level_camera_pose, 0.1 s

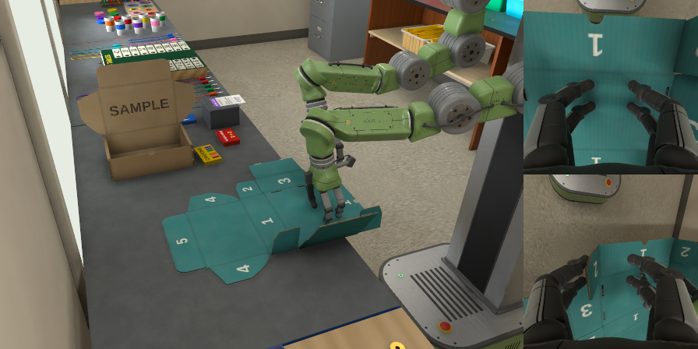R 192 711 1158, 22 90 -38, 32 -43 -84, 52, tips 18 -36 147, 18 32 147, -18 32 147, -18 -47 146. L 171 754 993, 14 99 5, 36 0 -93, 48, tips 19 32 147, 18 -32 147, -18 -31 146, -18 34 146. Base. Camera 1534, 0 55 84, 100 0 0
R548678539522590462532457416052t500500500i500500500m500500500r500500500 L543688498514599505536500407048t500500500i500500500m500500500r500500500 B500500500

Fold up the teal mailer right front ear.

R551676532522590463532457416051t500501500r500512500 L544692498516598506536500407048m500499501r500496501
